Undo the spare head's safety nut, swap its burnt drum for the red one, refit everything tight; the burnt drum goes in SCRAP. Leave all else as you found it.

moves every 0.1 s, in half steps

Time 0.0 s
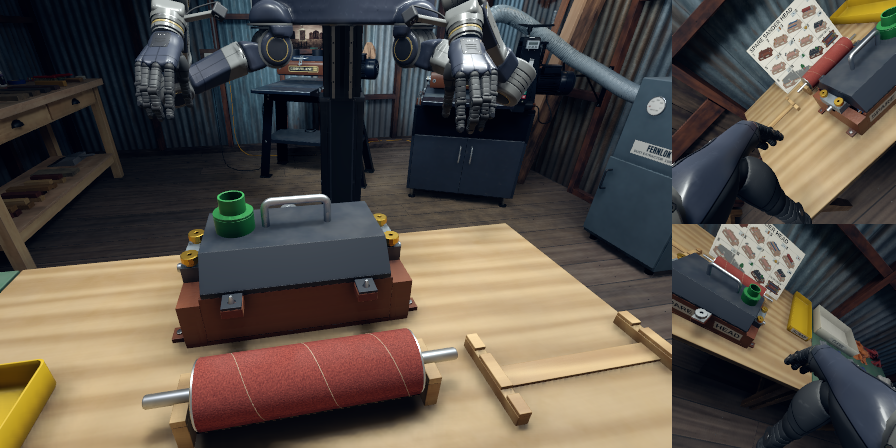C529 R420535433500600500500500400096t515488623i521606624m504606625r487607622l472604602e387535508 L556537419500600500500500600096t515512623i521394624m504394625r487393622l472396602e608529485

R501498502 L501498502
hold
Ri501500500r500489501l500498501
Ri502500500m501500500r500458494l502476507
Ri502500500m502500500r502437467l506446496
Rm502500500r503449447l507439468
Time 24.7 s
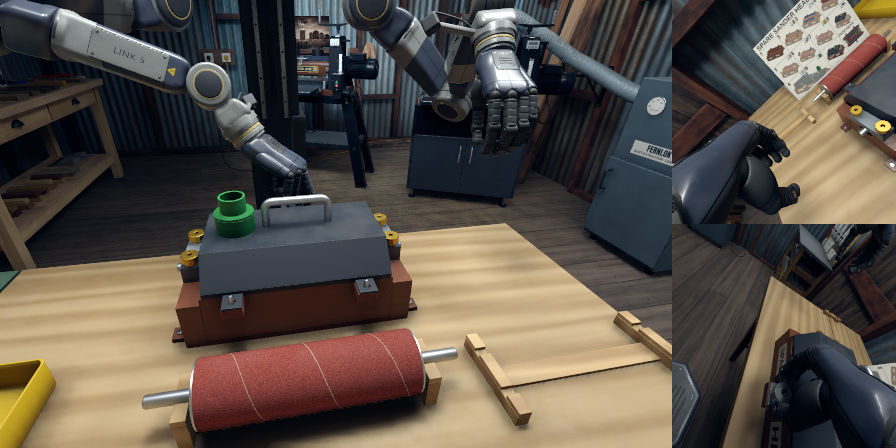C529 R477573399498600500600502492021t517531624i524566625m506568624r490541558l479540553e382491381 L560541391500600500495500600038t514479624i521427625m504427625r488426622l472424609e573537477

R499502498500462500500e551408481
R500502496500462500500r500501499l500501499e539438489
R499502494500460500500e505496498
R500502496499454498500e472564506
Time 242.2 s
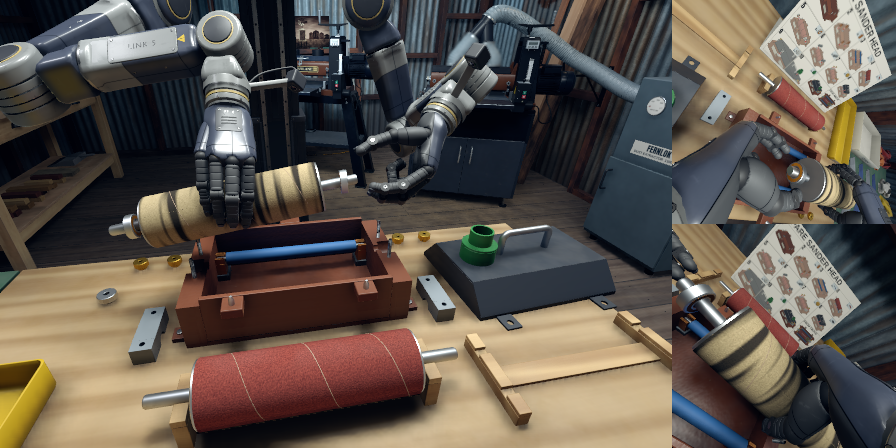C529 R465557365490599497524499403065t517508625i521588626m504588625r488588622l473585609e386518386 L513546373404519481473435571049t515485625i523422625m506421625r490460566l478461559e545558469

R497492503501496497500t499553483l500496501 L497498503420518483500
R496492502500496496500 L499498503417518482500
R498490501500496496500r500493499l501498500 L499498503417518481500
R498490501500496496500 L499498503415518481500
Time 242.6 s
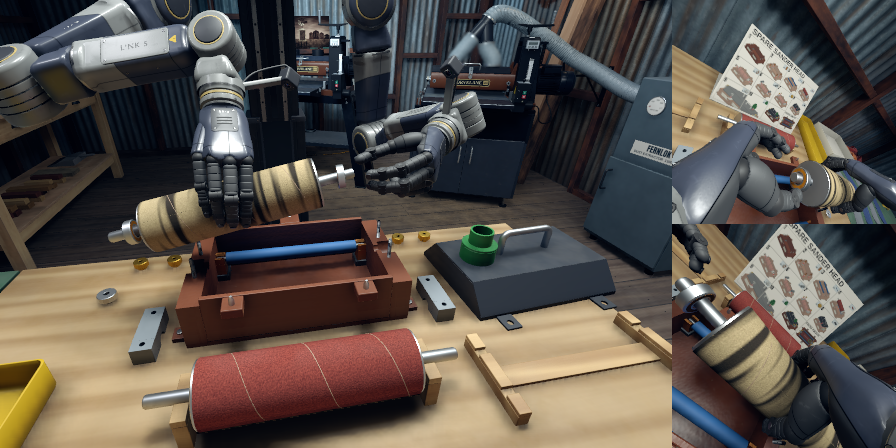C529 R465557365494600497528499404065t516508624i521588626m504588625r488588622l473585609e383519387 L512546373404520482480493598049t515485625i523422625m506421625r490460566l478461559e524563473

L500498504420518483500
R499492503499498498500 L500498504435514488500
Rt499553483r501492500l500496501 L502498504454510490500
R499490503500500500500 L500500504478504495500
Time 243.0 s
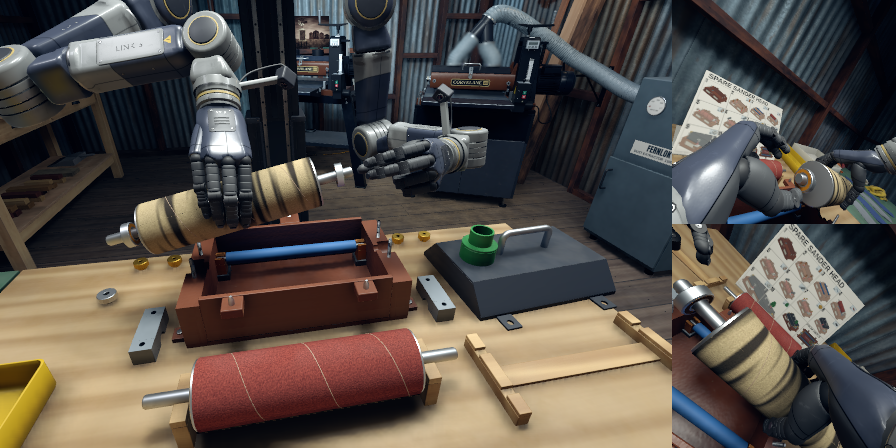C529 R464557365495600497529499404065t515508624i521588626m504589625r488589622l472585609e381519389 L513546373404521482490536593049t515485625i523422625m506421625r490460566l478461559e524563473

hold
hold
R499492503 L499498503
hold
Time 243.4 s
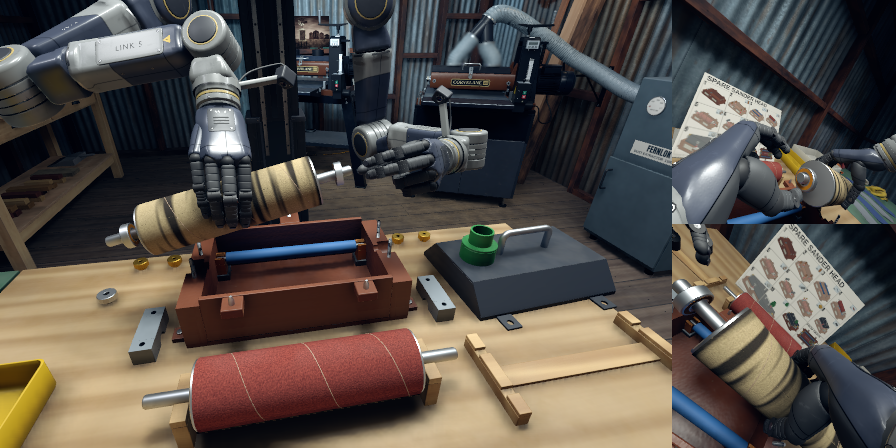C529 R464557364495600498529499404065t515508624i521588626m504589625r488589622l472585609e381519389 L513546373404521482490537593049t515485625i523422625m506421625r490460566l478461559e524563473

hold
L484502509497498499500t500499500m500501500
L469504514497494499500t501491499i500504500m500504499r500500499
L462502513498492501500t500498500i500501500m500502500r500500501
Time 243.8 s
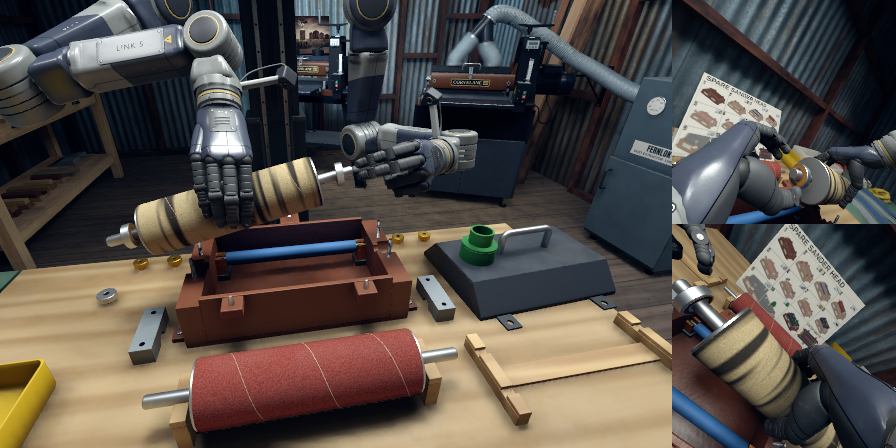C529 R465557364495600498529499404065t515508624i521588626m504589625r488589622l472585609e381519389 L509547374404521479487537592042t515481624i523424625m506424625r490460565l478461559e516563473

L464504507t501490499i500505500m500505499r500500499
L468504501499498498500t500503500i500499500m500499500r500500501
L473504499e473496494
Le485498496
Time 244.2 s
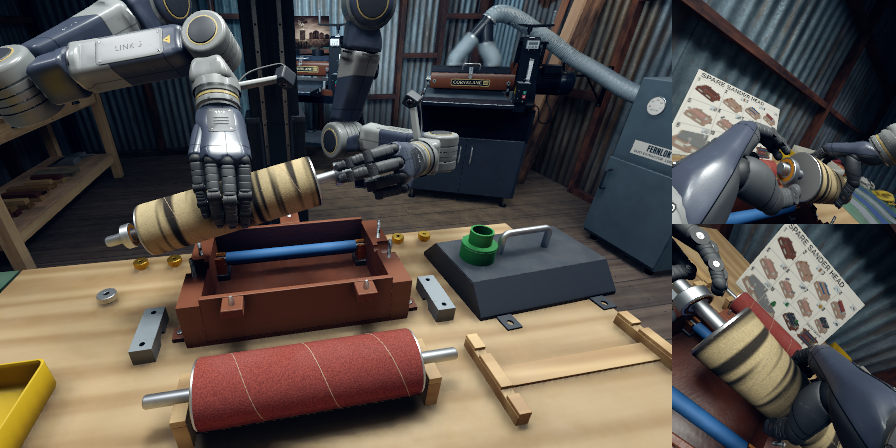C529 R464557364495600498529499404065t515508624i521588626m504589625r488589622l472585609e381519389 L502548374405521477486538591043t515482624i523424625m506424625r490460566l478461559e505562471

L497500503
hold
hold
L502498504
L502500504500498500500t500496500i500504500m500503500
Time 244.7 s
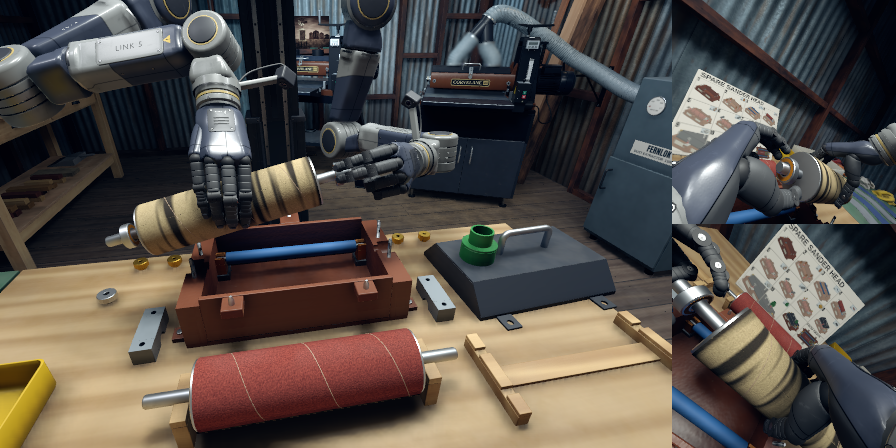C529 R464557365495600498529499404065t515508624i521588626m504589625r488589622l472585609e381519389 L502548374405521477486538592045t515483624i523423625m506423625r490460566l478461559e504562471

L502500504t500488500i500511500m500511500
Li500511500
Lt500493500
Lt500494498i500501499m500500499r500500499
